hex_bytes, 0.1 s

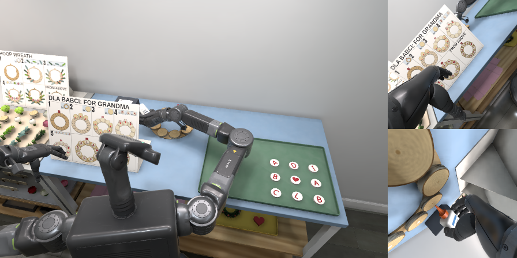R -243 807 903, -51 25 82, -74 35 -57, 38, tips 15 19 125, 21 72 125, 5 72 125, -12 72 122, -28 69 109. L -538 735 531, 3 100 3, -52 4 -86, 96, tips 15 12 123, 21 -106 124, 4 -106 125, -13 -107 122, -28 -104 102. Base. Camera 880, -1 71 70, 100 1 0

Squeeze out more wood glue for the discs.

8037FC7F2800800800C34800800800800800800800800800800800800800800800800800800800800800000800800800800800800800800800800800800800800800800800800
